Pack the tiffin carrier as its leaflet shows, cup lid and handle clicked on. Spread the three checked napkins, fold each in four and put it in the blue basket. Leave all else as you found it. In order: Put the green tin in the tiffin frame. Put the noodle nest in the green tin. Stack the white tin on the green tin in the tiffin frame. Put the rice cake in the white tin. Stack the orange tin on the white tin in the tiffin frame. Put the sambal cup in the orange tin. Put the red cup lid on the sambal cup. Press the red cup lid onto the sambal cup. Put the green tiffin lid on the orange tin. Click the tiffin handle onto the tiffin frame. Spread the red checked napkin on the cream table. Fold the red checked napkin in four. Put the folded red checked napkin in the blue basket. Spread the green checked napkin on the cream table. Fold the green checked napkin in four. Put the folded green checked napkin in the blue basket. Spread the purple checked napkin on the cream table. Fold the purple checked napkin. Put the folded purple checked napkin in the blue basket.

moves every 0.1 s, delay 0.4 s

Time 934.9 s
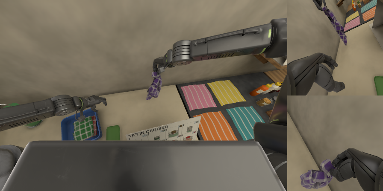C560 R514599346500600500450500587001t514534603i519547605m505548604r491536547l482535543e591527299 L431635309500600500436500424045t512490605i520432606m505432605r492466555l482468550e366554249 E500560

hold
hold
hold
hold
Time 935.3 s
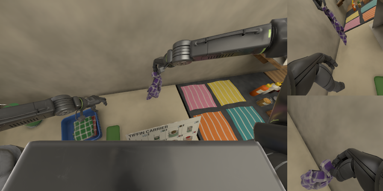C560 R514599346500600500450500587001t514534603i519547605m505548604r491536547l482535543e591527299 L431635309500600500436500424045t512490605i520432606m505432605r492466555l482468550e366554249 E500560

R501488499500498500500
R501477498500497500500
R501468498500495500500
R501468498500495500500
R501477498
R501487499
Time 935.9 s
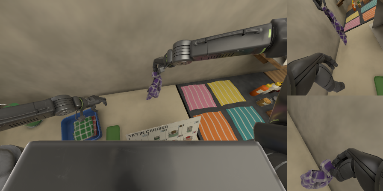C560 R514598346500600500449500586001t514534603i519547605m505548604r491536547l482535543e591525298 L431635309500600500436500424045t512490605i520432606m505432605r492466555l482468550e366554249 E500560

R501495499500499500500
hold
hold
hold
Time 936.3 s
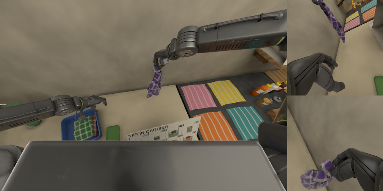C560 R514589346500600500445500583001t514534603i519547605m505548604r491536547l482535543e593521295 L431635309500600500436500424045t512490605i520432606m505432605r492466555l482468550e366554249 E500560

hold
hold
hold
hold
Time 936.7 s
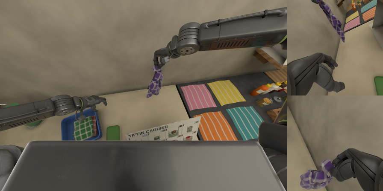C560 R514588346500600500444500583001t514534603i519547605m505548604r491536547l482535543e593521295 L431635309500600500436500424045t512490605i520432606m505432605r492466555l482468550e366554249 E500560

hold
hold
hold
hold
